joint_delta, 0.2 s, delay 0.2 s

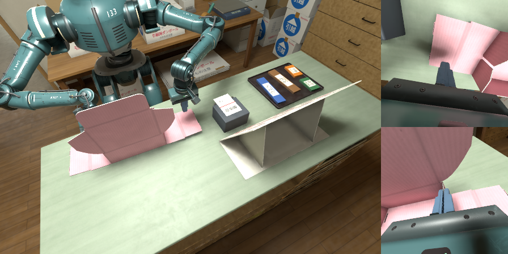R joints 64 40 -90 117 3 -76 -88, 533 -122 77, 87 2 -49, 0 -100 -4, 2. L joints 80 48 -83 97 87 -92 51, 465 234 80, -8 -1 -100, 4 -100 1, 0. Torso joints 351. Base. Camera 1021 106 695, -58 16 -80, 33 94 -6

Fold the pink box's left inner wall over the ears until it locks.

R488506500499478513522498 L465544500421478534377500 B500500500
